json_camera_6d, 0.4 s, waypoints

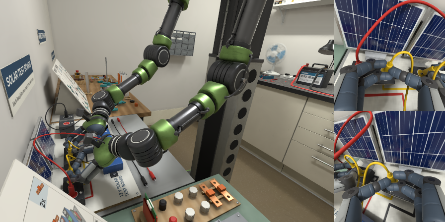R -313 137 561, -48 73 -48, -80 -13 59, 0, tips 0 -5 128, 12 14 132, -12 0 128. L -269 173 481, -85 53 -3, -37 -54 76, 0, tips 0 7 128, 12 -13 132, -12 0 127. Base. Camera 421, 8 -93 -37
{"right": {"position": [-0.313, 0.137, 0.561], "rotation": [-0.370, -0.667, -0.647, -0.795, -0.133, 0.591], "gripper": 0.000, "thumb": [0.000, -0.005, 0.128], "index": [0.012, 0.014, 0.132], "middle": [-0.012, 0.000, 0.128]}, "left": {"position": [-0.269, 0.173, 0.481], "rotation": [-0.385, -0.651, -0.654, -0.370, -0.540, 0.755], "gripper": 0.000, "thumb": [0.000, 0.007, 0.128], "index": [0.012, -0.013, 0.132], "middle": [-0.012, 0.000, 0.127]}, "base": [0.000, 0.000, 0.000]}

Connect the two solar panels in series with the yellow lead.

{"right": {"position": [-0.314, 0.143, 0.564], "rotation": [-0.371, -0.666, -0.648, -0.795, -0.133, 0.592], "gripper": 0.000, "thumb": [0.000, 0.009, 0.117], "index": [0.012, -0.003, 0.123], "middle": [-0.012, -0.007, 0.123]}, "left": {"position": [-0.269, 0.179, 0.484], "rotation": [-0.387, -0.649, -0.654, -0.372, -0.540, 0.755], "gripper": 0.000, "thumb": [0.000, -0.008, 0.116], "index": [0.012, 0.006, 0.121], "middle": [-0.012, 0.007, 0.122]}, "base": [0.000, 0.000, 0.000]}
